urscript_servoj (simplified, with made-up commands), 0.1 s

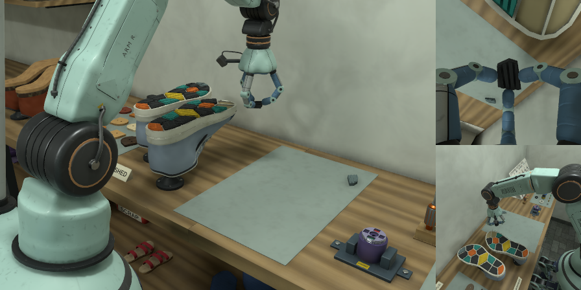R joints -9 20 85 -2 64 -4, 510 75 178, 0 -1 -100, 97 23 0, 31, tips 0 -25 132, 21 12 132, -18 11 132. Torso joints 184. Base. Camera -301 -620 542, 63 66 -41, 72 -70 0
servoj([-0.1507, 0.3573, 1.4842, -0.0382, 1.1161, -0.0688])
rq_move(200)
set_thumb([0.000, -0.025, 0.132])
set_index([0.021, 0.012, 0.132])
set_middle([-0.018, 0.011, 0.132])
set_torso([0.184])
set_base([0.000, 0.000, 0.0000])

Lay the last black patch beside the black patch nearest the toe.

servoj([-0.2422, 0.3190, 1.5142, -0.0424, 1.1332, 0.2233])
rq_move(227)
set_thumb([0.000, -0.020, 0.129])
set_index([0.014, 0.006, 0.128])
set_middle([-0.013, 0.007, 0.129])
set_base([0.000, 0.000, -0.0001])
